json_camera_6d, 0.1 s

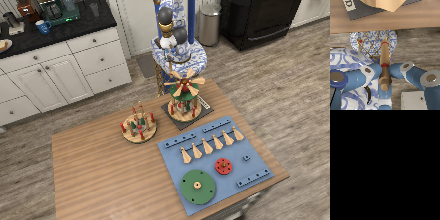R 27 -296 1187, 11 61 79, -97 -10 21, 11, tips 0 -14 146, 12 7 146, -12 7 146. Base. Camera 1033, -8 -61 -79
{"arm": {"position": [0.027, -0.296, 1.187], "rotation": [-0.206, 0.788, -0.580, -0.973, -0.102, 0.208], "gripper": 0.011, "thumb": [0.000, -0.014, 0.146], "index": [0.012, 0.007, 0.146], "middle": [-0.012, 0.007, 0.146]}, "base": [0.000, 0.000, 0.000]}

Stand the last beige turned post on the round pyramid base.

{"arm": {"position": [-0.022, -0.265, 1.164], "rotation": [-0.324, 0.763, -0.559, -0.941, -0.202, 0.271], "gripper": 0.000, "thumb": [0.000, -0.007, 0.144], "index": [0.004, 0.002, 0.142], "middle": [-0.005, 0.004, 0.143]}, "base": [0.000, 0.000, 0.001]}
